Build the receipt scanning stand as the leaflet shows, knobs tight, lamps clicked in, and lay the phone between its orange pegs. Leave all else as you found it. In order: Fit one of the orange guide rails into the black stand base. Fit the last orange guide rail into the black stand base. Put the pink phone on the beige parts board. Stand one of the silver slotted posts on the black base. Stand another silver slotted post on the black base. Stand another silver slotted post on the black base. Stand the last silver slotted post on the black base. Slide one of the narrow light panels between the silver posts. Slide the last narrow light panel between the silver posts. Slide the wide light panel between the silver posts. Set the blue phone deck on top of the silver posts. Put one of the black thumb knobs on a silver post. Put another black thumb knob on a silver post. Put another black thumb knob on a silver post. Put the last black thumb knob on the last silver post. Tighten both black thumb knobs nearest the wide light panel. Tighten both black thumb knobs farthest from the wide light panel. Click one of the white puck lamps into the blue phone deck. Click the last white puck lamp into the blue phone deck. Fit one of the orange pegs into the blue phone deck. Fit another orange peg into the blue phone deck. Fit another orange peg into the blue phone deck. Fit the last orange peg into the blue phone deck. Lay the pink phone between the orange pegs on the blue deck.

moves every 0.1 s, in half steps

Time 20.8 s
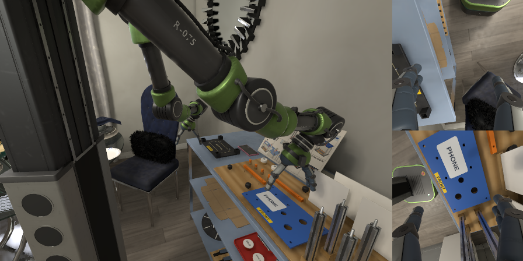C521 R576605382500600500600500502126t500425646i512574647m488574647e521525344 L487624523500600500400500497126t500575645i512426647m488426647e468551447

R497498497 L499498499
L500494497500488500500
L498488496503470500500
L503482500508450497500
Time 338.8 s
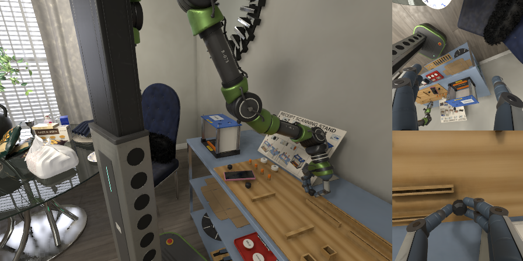C521 R620636416497600506461493592017t500484644i512518646m488518646e540542413 L395552576532594490530500595126t500575645i512426647m488426647e411548506

R417436592500448500500t500522490
R410438602501442501500
R407440605501440501500
R409442606501440501500
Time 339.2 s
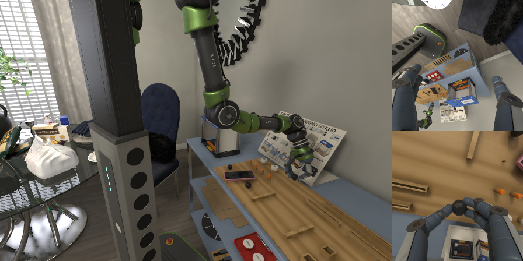C521 R607626431496600505436494576016t500484644i512518646m488517646e521548413 L395552576532594490530500595126t500575645i512426647m488426647e411548506

R409442606501440501500
R409442606501440501500
R407442605501440501500
R407442605501440501500
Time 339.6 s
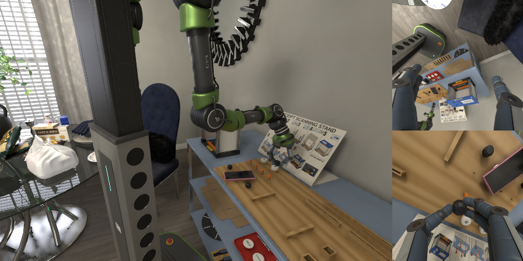C521 R593617448494600503415494553016t500484644i512518646m488517646e509550411 L395552576532594490530500595126t500575645i512426647m488426647e411548506

R409442603501438501500
R410442605501438501500
R409442603501440501500
R409442606501440501500
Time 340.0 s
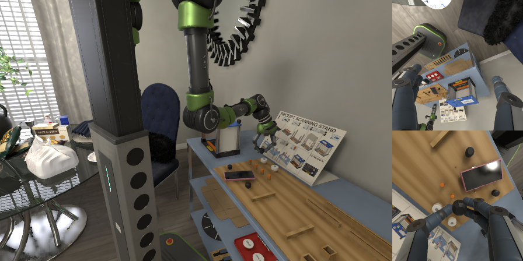C521 R579608464494600501403494523016t500484644i512518646m488517646e503551408 L395552576532594490530500595126t500575645i512426647m488426647e411548506

R407442605501440501500
R409442606501440501500
R410440605501440501500
R409440606501440501500
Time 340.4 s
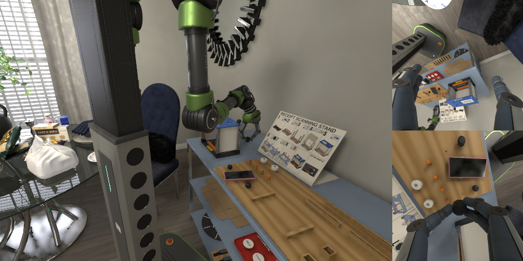C521 R565599480494600499401494492016t500484644i512518646m488517646e502551408 L395552576532594490530500595126t500575645i512426647m488426647e411548506

R409440606501440501500
R407442605501440501500t500521490i500479491m500482493
R409442603501438501500
R409440603501440501500
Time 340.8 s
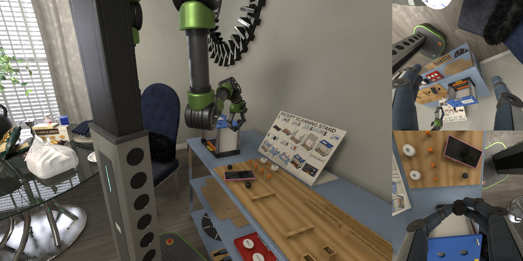C521 R551591497495600497408494460016t500484644i512518646m488517645e504551413 L395552576532594490530500595126t500575645i512426647m488426647e411548506

R410440602500440503500
R414442600500442503500
R421448593501448501500
R432456579501456501500
